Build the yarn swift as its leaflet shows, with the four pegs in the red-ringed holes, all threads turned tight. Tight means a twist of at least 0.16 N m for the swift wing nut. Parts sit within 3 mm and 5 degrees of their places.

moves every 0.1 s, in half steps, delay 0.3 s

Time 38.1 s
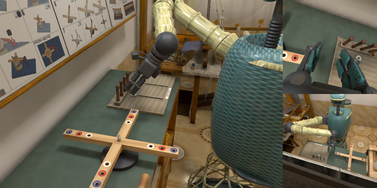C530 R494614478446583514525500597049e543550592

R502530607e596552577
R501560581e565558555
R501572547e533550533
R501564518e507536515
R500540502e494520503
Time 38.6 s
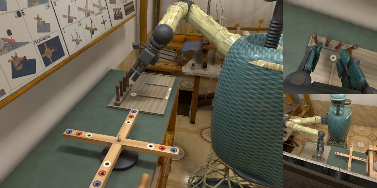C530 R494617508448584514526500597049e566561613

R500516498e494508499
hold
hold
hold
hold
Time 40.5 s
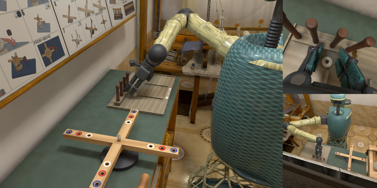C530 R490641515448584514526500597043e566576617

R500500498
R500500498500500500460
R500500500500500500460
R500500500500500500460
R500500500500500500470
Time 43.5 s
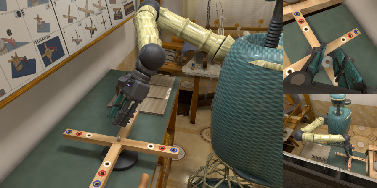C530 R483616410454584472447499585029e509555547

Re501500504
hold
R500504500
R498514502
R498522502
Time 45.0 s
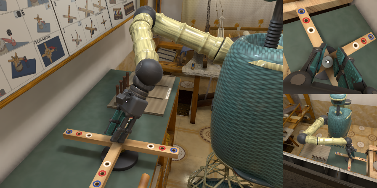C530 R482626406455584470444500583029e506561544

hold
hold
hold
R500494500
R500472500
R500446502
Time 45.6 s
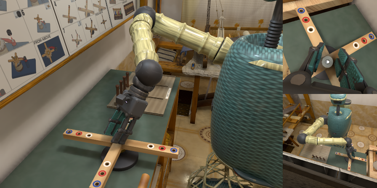C530 R482626406455584470444500583039e506561544

R502428520500502498500e519472527
R505426546497506494500
R508454584494510491500
R511486612492514489500
R511504624490518488500e556534622
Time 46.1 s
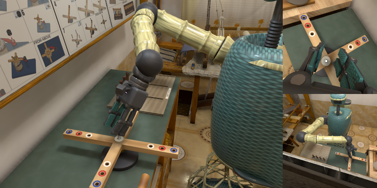C530 R483614409455584470445501584039e510554549

R512508626491518485500
R512508626491516485500
R512508626491516485500e580538613
R514510626493518483500e583540604
R512510626495518483500e590536599
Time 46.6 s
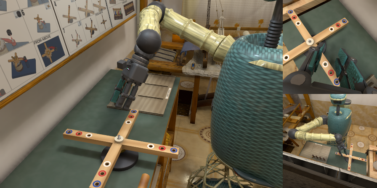C530 R485610440460586469458513590039e527561581

R512508626495516483500e594536590
R512508626494516481500e597536583
R512508626494518481500e600534575
R514508626494518481500e600532565
R514508626494516481500e598532557
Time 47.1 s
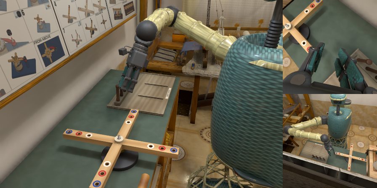C530 R488612474468589468475525594039e551572608

R512510626496516478500e595530551
R511510624498516478500e587524541
R512510626498516478500e584520533
R512512626498516478500e577524528
R507516623498516478500
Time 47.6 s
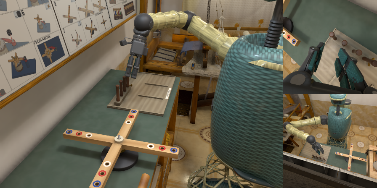C530 R491614505478592467493533594039e573579621

R491538603498512480500
R476556580499510486500
R470560548500506492500
R476548523
R487528507
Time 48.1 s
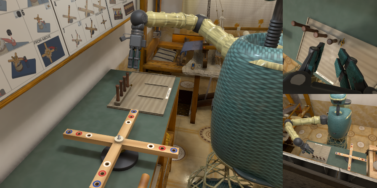C530 R491620540492594466514535593039e593586629

R496508501
hold
hold
R496522491502500500476
R495544483e487516498
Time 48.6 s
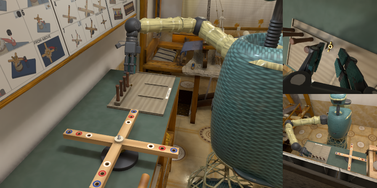C530 R487628545494594466516535592039e592588629

R494552481e487520498
R495546485e492518500
R497540486e489518498
R497532486e494510499
R499518492e496504499
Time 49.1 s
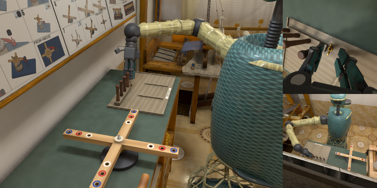C530 R486637541494594467516534593025e589591628

hold
hold
hold
R500500498500500500485
hold
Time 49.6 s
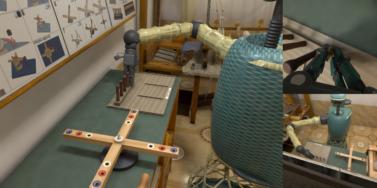C530 R485643540494594467516534593015e588593628

hold
hold
R502496502
R505474507
R511448514
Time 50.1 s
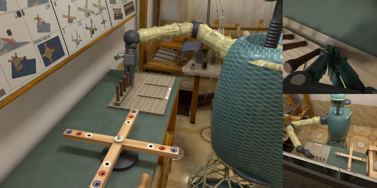C530 R485643539494594467516534593003e588593628

R518424521
R523410522500498500500
R523404514502492498500e508472499
R519410492506480497500e482474493
R506442446510462498500
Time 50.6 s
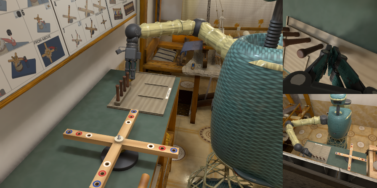C530 R488630543494594467516534593003e593588629

R498474403514444499500
R492494381518436501500
R491500378519436503500e376472446
R492500381515438505500e383476441
R492500381514436508500e386478434
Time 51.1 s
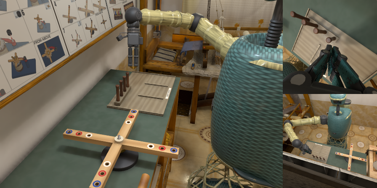C530 R491615531504597475484526595003e575579622

R492498381512436510500e393476429
R491498379512436512500e396476422
R490498382510438512500e403480419
R488500382506438511500e408484414
R488500382503436507500e414490412
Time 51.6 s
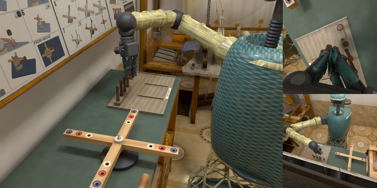C530 R489615498507600493431510571003e544572603

R486500383501436506500e418498410
R486500383499436504500e423502407
R484500383498436502500e429502404
R484500381498436502500e432508399
R482500381498438502500e438510396
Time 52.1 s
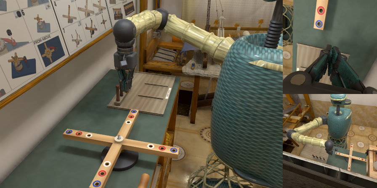C530 R486615466501600501402501519003e521570578

R482500383498436500500e443510393
R484500383498436500500e449510392
R484500383498436502500e455510390
R483500389498440502500e461512393
R486506413498454500500
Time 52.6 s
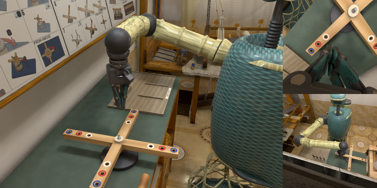C530 R483615437500600501406501465003e507571555

R490512439498466500500
R494508471498482502500
hold
hold
R500500502
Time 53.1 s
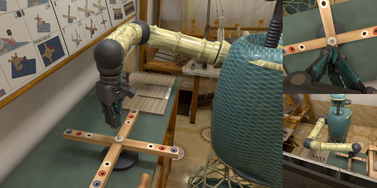C530 R479616410500600500436500424003e498574528

hold
hold
hold
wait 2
R515504495
R528508489502500498500
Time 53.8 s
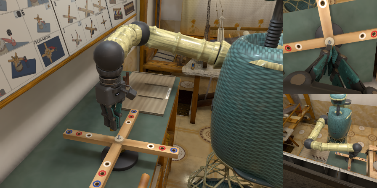C530 R479616410499600500436499423003e498574529

R528512489
R519512490
R509508496
R502502500
hold
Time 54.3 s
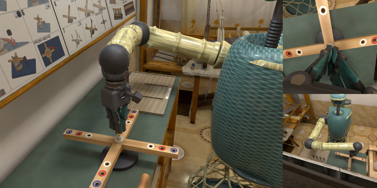C530 R484618408500600501436501423003e498574527

hold
R500500500
R500502500
R500504500
R502504498
hold
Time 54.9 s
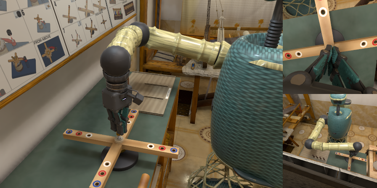C530 R485619408500600500436501423003e497575527

R502502502
R501502504
R498502502
R496502501
R498504498
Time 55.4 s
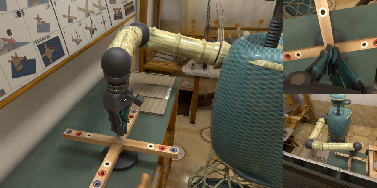C530 R485620408500600500436501423003e497575527

hold
R499504496
R501504496
R504502497
hold
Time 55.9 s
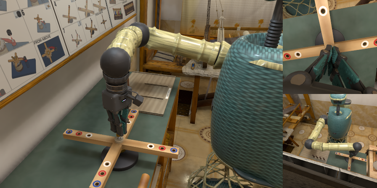C530 R485620408500600500436501423003e497575527

R500500502
R498502502
R500504500
R500502500
hold
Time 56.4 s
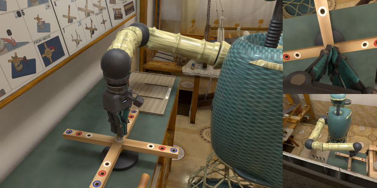C530 R485621407500600500436501423003e497576527

hold
hold
R500502500500544500500
R500502500500588500500
R500500500500602500500e506474501
R500500500500604500500
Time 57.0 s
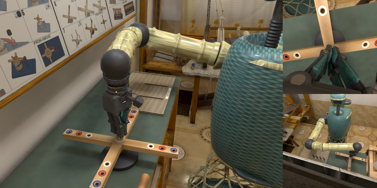C530 R485622407500600500433501426003e497576527

R500500500500606500500e506474501
R500498502498604500500
R500498500500606500500
R500498500500606500500
R502498500498604502500e511466502
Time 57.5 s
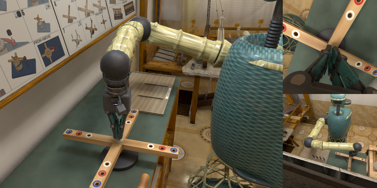C530 R485622407501600500401501514003e499569528

R502498500500604502500
R502496500500604502500
R502496500500604502500
R502496500500590500500e512466498
R502496500500564500500
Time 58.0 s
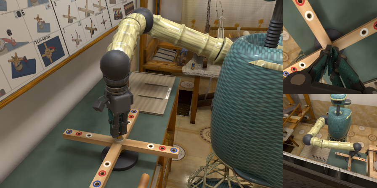C530 R485622407501600500468500595003e502557527

R502496500500544502500
R502496500500536502500
R502496500500534500500
R502496500500534500500
R502496500500534500500
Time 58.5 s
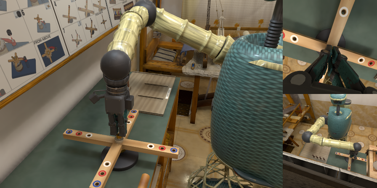C530 R485622408500600500523500597003e504551526

R502496500500534500500
R502496500500534500500e506488497
R502496500500536500500
R502496500500536500500
R502496498500534500500
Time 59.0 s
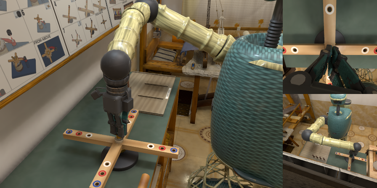C530 R485623408500600500556500583003e506546526

R502496498500534500500
R502496498500534500500
R502496498500536500500
R502496498500536500500
R500496498500536500500e507486497
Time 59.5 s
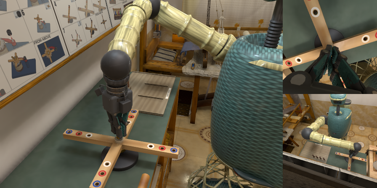C530 R485623408500600500580500560003e509541524

R500496498500536500500
R500496498500534500500
R500496498500524500500
hold
hold
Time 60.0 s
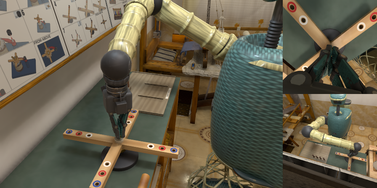C530 R485623408500600500595500532003e510538523

R500500500
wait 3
R500500500500498500540
R500498498500484500540
R500496498500466502540
R500496500500444502519
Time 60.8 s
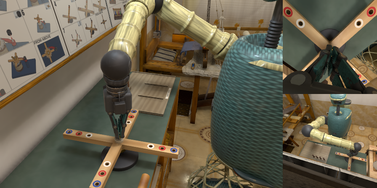C530 R485623408500600500597500526004e511536522

R502498500500424500500
R500502500500408500500e479550516
R500502500500400500500
R500500500500396500500
R500500500502398500500
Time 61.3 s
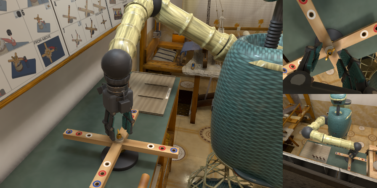C530 R485622407500600500573500569050e507544525

R500502500502396500500e481548506
R502502498500396500500
R502502500500396500500
R500500500500398502500
R500500500500398500500e488540502
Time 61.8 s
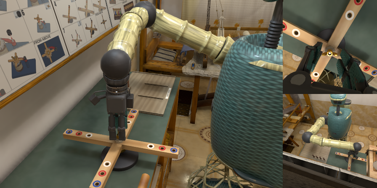C530 R485622407500600500483500599050e503557527

R500500500502398500500
R500502500500398500500
R502500498500398500500e490538500
R500500500500396500500
R500500500500396500500
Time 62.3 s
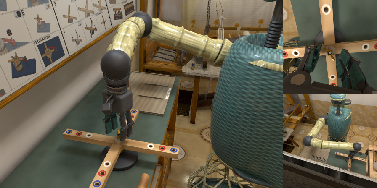C530 R485622408500600500413500550050e500565528

R500500500502398502500
R502500500500398502500e493528495
R500500500500398500500
R500502500500396500500
R500500500502398500500e495526495
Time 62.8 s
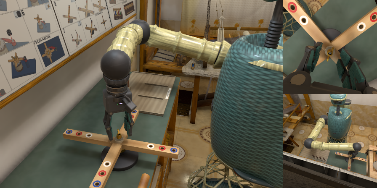C530 R485622407500600500415500448050e498575528

R502500500502398500500
R500502500500398500500
R500500500500398500500
R500500500500396500500e496524499
R500500498500398500500
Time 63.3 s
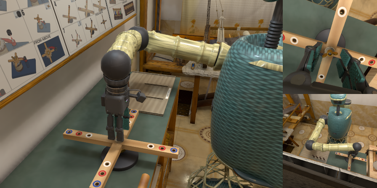C530 R485622407500600500487500401050e497581527

R500500500500396502500e497520494
R502500500500398502500
R502500500500402500500
R500500500502434500500
R500500500502472500500
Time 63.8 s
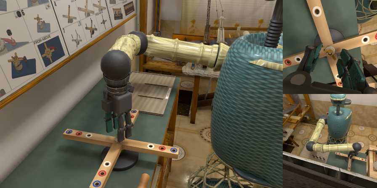C530 R485622408500600500581500441050e496587526

R500500500500494500500
Re500506498
hold
R500500498500502500460
R500498498500514500460e503476504
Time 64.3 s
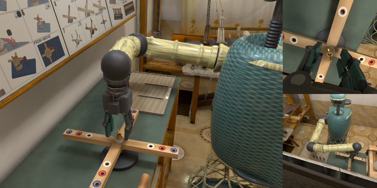C530 R485622408500600500597500478050e495588526

R500500500500528500460e507450505
R500498502500550500490
R500498502500572500495
R500498500500588500500
R500500500500596500500
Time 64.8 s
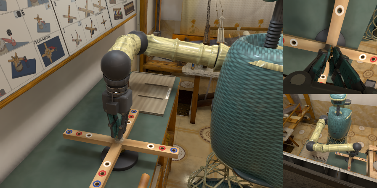C530 R485622407500600500593500463004e496581527

R500500500500590500500
R500500500500552500500
hold
hold
R500500500500542500500
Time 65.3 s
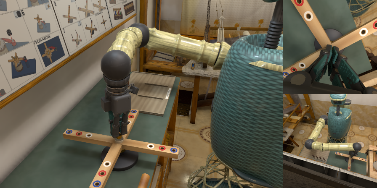C530 R485622407500600500543500410003e498576527

R500500500500586500500
R500500500500600500500
R500500500500600500500
R500500500500600500500e506474501
R500500500500602500500
